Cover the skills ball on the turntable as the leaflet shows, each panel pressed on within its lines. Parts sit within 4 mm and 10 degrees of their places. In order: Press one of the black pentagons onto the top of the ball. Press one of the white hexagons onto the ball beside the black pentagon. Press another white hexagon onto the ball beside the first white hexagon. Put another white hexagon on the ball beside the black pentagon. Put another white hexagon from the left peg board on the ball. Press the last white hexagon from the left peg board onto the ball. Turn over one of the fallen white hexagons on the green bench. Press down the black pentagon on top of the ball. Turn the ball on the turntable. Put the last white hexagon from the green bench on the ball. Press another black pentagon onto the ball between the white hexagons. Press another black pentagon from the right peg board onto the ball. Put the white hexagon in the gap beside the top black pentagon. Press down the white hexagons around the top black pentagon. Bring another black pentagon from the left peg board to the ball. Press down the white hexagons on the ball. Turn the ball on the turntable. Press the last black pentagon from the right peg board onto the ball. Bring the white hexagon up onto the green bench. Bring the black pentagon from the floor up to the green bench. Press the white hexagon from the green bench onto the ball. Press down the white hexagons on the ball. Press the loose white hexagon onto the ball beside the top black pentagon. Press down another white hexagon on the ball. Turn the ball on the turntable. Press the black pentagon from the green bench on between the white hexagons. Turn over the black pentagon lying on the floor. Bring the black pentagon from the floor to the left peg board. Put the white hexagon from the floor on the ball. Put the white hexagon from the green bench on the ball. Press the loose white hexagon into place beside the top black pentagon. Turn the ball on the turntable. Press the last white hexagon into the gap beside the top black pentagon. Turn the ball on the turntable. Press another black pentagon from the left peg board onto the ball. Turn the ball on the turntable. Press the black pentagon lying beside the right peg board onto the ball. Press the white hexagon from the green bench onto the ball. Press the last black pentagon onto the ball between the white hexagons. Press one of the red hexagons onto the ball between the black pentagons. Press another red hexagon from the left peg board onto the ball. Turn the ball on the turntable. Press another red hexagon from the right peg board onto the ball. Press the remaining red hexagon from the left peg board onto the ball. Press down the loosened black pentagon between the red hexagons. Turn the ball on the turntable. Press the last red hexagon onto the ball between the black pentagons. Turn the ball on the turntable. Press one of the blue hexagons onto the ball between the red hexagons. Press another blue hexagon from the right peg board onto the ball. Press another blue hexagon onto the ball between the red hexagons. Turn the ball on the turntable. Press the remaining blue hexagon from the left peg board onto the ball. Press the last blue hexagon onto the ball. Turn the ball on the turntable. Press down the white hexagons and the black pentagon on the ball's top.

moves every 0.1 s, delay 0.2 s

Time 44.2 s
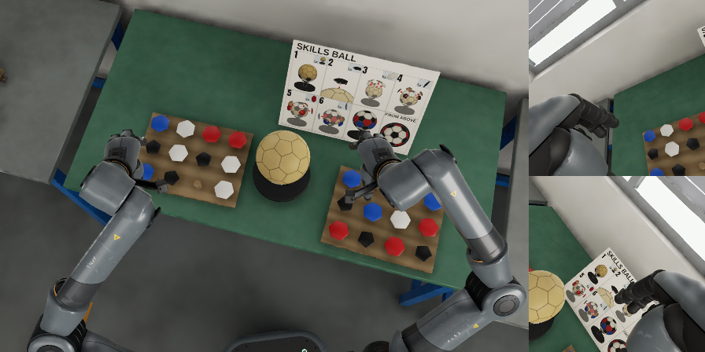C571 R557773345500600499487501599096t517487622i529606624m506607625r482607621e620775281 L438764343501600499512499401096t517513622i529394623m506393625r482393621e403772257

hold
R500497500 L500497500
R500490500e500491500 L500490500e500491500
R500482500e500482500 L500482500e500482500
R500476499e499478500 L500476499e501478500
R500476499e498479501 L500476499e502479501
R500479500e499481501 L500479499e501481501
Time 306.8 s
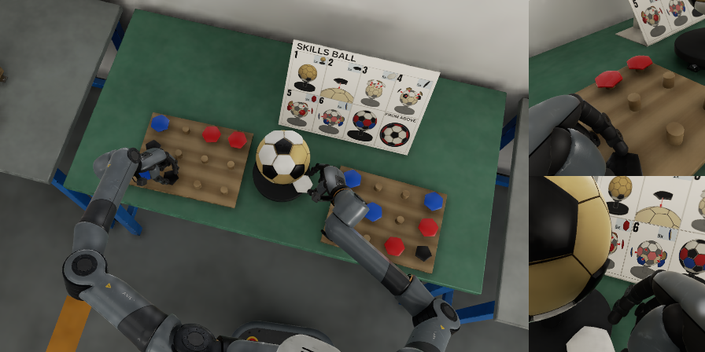C571 R538872370451587510525503597024t517519623i526574625m506544575r487540566e611845270 L433879379533591475452493413012t517473623i525435625m506455564r486458556e405796291

R494503501
R489505503
R489506503
R491506503
R495506502501500500500
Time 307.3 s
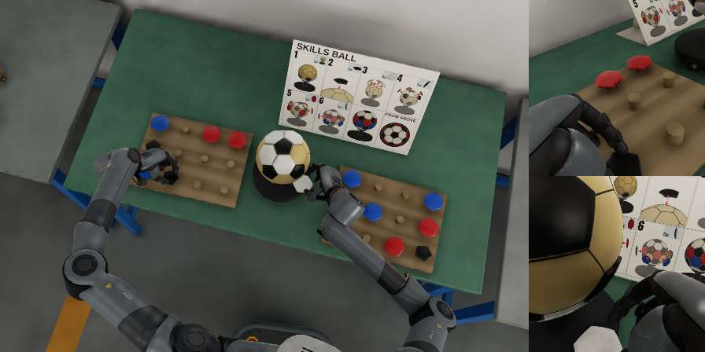C571 R535874371452587510524503597024t517519623i526574625m506544575r487540566e609846271 L433879379533591475452493413012t517473623i525435625m506455564r486458556e405796291

R498506501
hold
hold
hold
R499501500
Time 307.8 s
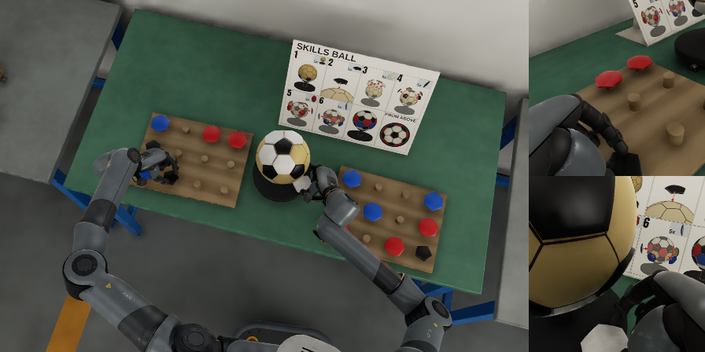C571 R534876371452587511524502597024t517519623i526574625m506544575r487540566e607847271 L433879379533591475452493413012t517473623i525435625m506455564r486458556e405796291

R499502500
R500502500
R500502501
R500502501e502498501
R500502500
R500502500
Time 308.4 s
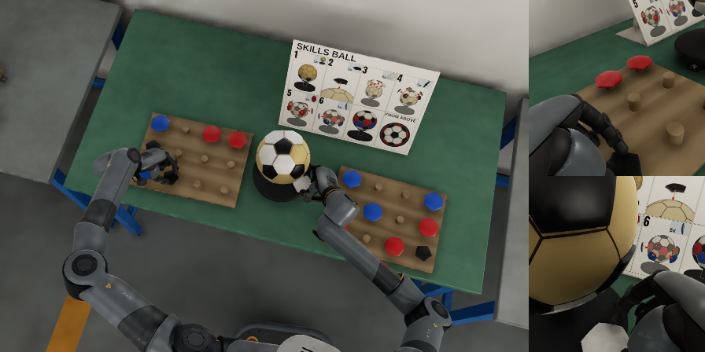C571 R533877371452587510525502597024t517519623i526574625m506544575r487540566e606847271 L433879379533591475452493413012t517473623i525435625m506455564r486458556e405796291

hold
R499502501
R500503501
hold
R500500500 L500500500
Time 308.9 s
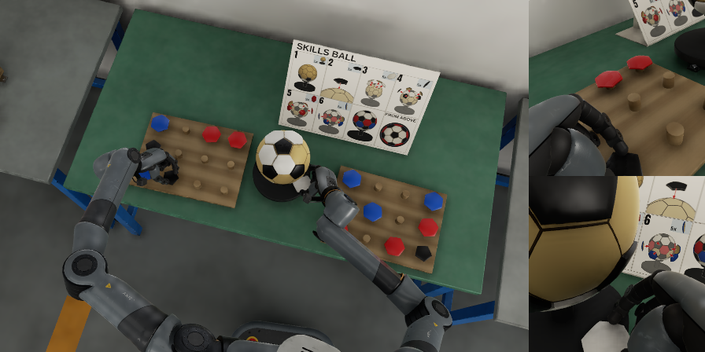C571 R533878372452587511524502597024t517519623i526574625m506544575r487540566e607847271 L433879379533591475452493413012t517473623i525435625m506455564r486458556e405796292

hold
hold
hold
hold
hold
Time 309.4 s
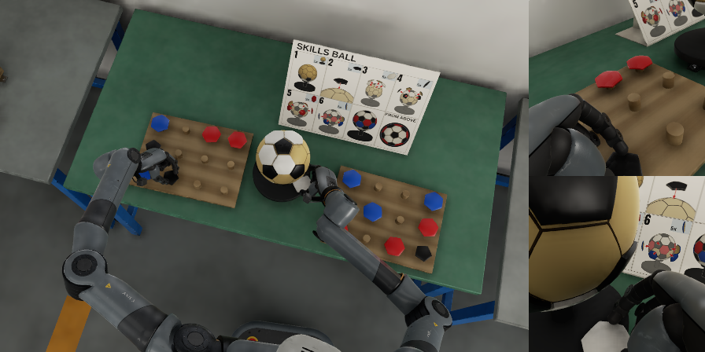C571 R533878371452587510524502597024t517519623i526574625m506544575r487540566e607847271 L433879379533591475452493413012t517473623i525435625m506455564r486458556e405796291

R500502500
R500503500t500503500i500498500
R500503500t500504500i500496500
hold
Rt500501500i500499500 L500501501
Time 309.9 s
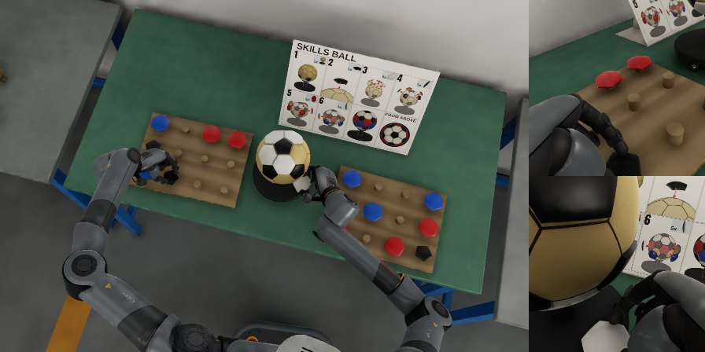C571 R533878371451587511524502597024t517519623i526574625m506544575r487540566e607847271 L433879379533591475452494413012t516473623i525435625m506455564r486458556e405796291

Rt500508499i499493499m500500499r500500499
Rt501515497i499487497m500500497r500500497
Rt501520496i498482496
Rm500500497r500500497
Rt501517496m500500497r500500497
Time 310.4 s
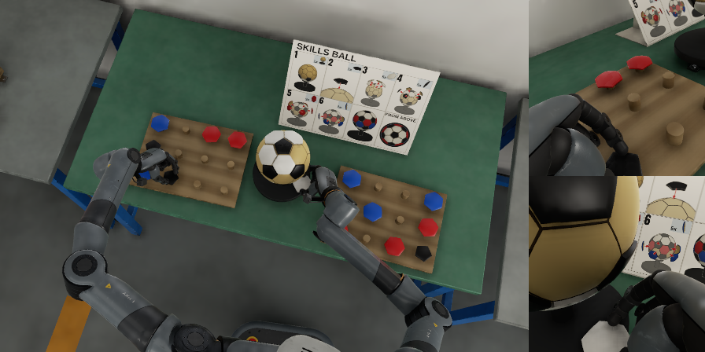C571 R533878371451587511524502597020t517522623i526572625m506544573r487540564e607847271 L433879379533591475452493413012t516473623i525435625m506455564r486458556e405796292

Rm500500497
Rt501515497i499484496m500500497r500500497
Rt501514497i499486496m500500497r500500497
R500502500t501513497i499487496m500500497
R501499500t501512498i499488497m500500497r500501498
R502496499i499487497m500500497
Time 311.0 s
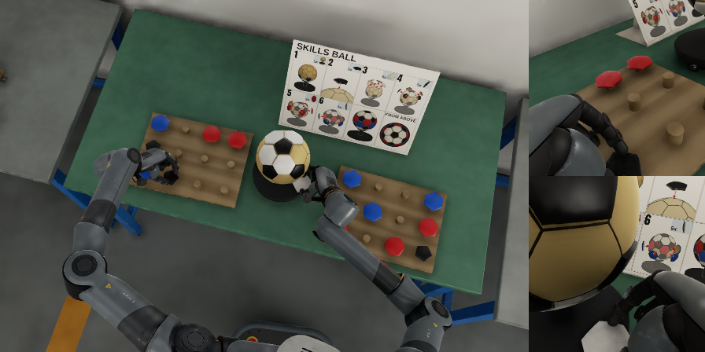C571 R533878371451587511524502597020t517522623i526572625m506544568r487540560e607847271 L433879379533591475452494413012t516473623i525435625m506455564r486458556e405796291

R504493498t501513498r500501499
R507490496t501507498i499492498m500501498r500501499
R509489494t502505499i500494499r500501499
R509490494i500495499r500501499
R509490495i500495499m500500501r500501500
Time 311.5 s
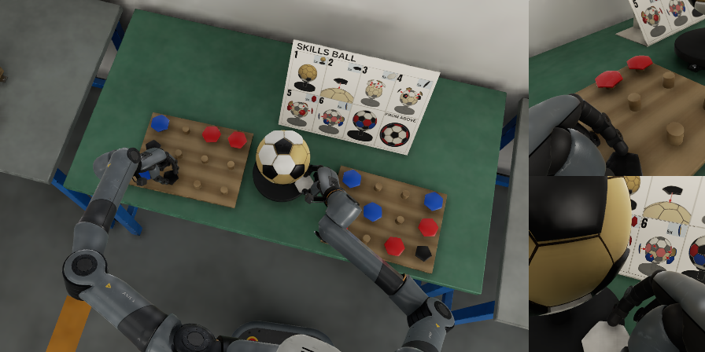C571 R535875370452587511525502597020t516522624i526572625m506544564r487541557e608846271 L433879379533591475452493413012t517473623i525435625m506455564r486458556e405796291

R512486493499501501500t501507499i500494499
R515480490499503503500m500499500
R518471488499508507500i500493499m500500499
R518464486498512510500t501508499e512498487
R516457486497515512500t501509498i499491498
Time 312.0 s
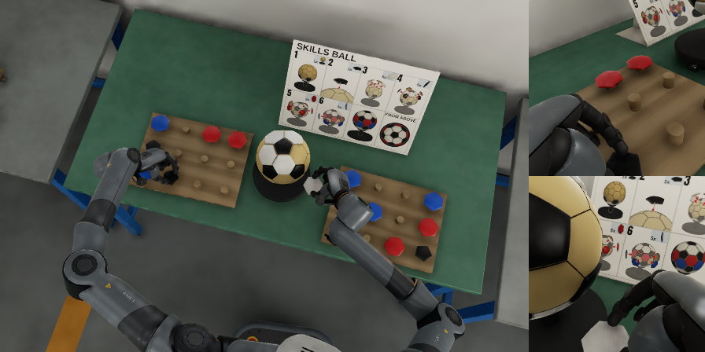C571 R542867366450586511527503596020t516522623i526572625m506545564r486543557e614845267 L433879379533591475452493413012t517473623i525435625m506455564r486458556e405796291

R511452488496517514500t501511498i499489497
R504452493496519516500r500500499
R496454498496519516500t502512498i499488497
R487461503496519516500t502514497i499486497
R481469508496519515500e474501526
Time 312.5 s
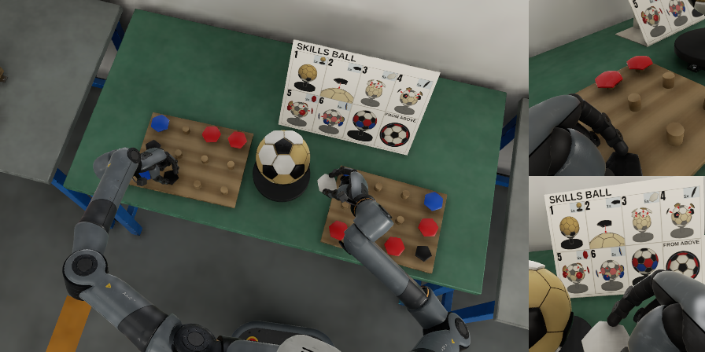C571 R548843360436573524551517584020t516522623i526572625m506545563r486543557e616846263 L433879379533591475452493413012t516473623i525435625m506455564r486458556e405796292

R478479512496518514500i499487497
R477489514497515512500t503513497
R478497515498512510500t502511498i499489497
R480501514499509507500i499490497
R485504511499505504500t502510498
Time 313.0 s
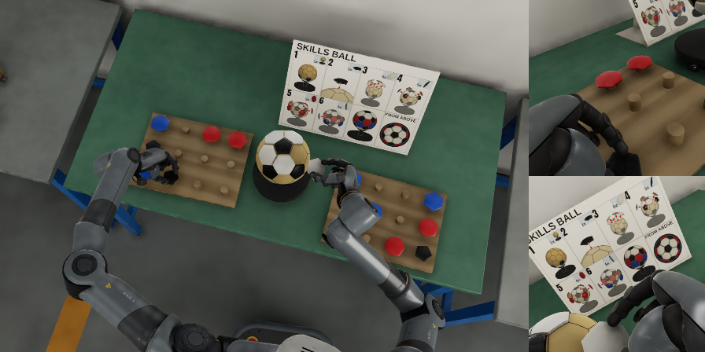C571 R538828365429556543568539562020t515522623i526572625m506545563r486543556e602847275 L433879379533591475452493413012t517473623i525435625m506455564r486458556e405796292

R490504508500502502500t502507499i500493499
R495503504t502505499i500495499r500500501
Rt502506499i500494499
hold
hold
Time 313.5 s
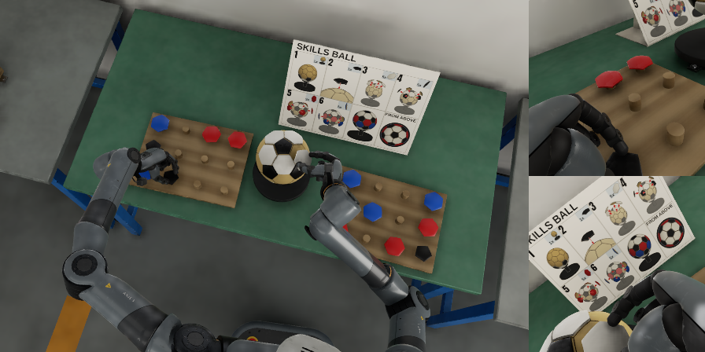C571 R531829371429551548570546555020t516522623i526572625m506545563r486543556e594847278 L433879379533591475452493413012t517473623i525435625m506455564r486458556e405796291

R499501506498500500500
R498502511497499500500
R498503512497498500500
R498504510497498500500
R497504506
